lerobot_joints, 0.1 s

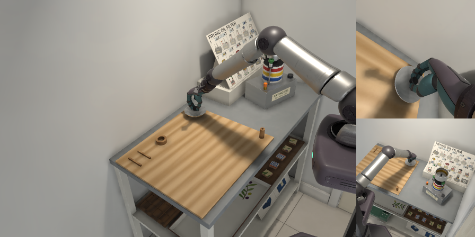R joints 29 73 6 59 7 11 -17, 716 -287 921, 2 -1 -100, 95 -32 2, 15, tips 15 30 124, 24 59 125, 6 62 125, -10 40 58, -21 41 52. Torso joints 836. Base. Camera 198 854 1769, 39 -71 -59, -90 -42 -8
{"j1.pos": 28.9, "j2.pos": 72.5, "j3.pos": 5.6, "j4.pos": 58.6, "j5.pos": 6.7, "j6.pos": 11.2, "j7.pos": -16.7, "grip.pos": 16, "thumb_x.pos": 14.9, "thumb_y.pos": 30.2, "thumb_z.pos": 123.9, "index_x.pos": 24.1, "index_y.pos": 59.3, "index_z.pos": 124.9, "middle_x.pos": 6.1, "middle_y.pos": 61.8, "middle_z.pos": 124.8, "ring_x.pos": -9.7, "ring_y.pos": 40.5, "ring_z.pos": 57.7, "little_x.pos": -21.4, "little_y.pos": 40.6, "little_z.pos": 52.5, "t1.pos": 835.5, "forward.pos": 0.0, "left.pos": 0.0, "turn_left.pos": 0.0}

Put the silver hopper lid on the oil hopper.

{"j1.pos": 28.9, "j2.pos": 72.4, "j3.pos": 5.6, "j4.pos": 58.6, "j5.pos": 6.7, "j6.pos": 11.2, "j7.pos": -16.7, "grip.pos": 0, "thumb_x.pos": 17.2, "thumb_y.pos": 54.1, "thumb_z.pos": 115.9, "index_x.pos": 21.8, "index_y.pos": 48.7, "index_z.pos": 121.0, "middle_x.pos": 5.6, "middle_y.pos": 50.3, "middle_z.pos": 119.8, "ring_x.pos": -9.7, "ring_y.pos": 41.3, "ring_z.pos": 56.5, "little_x.pos": -21.1, "little_y.pos": 40.9, "little_z.pos": 51.8, "t1.pos": 835.6, "forward.pos": 0.0, "left.pos": 0.1, "turn_left.pos": 0.0}
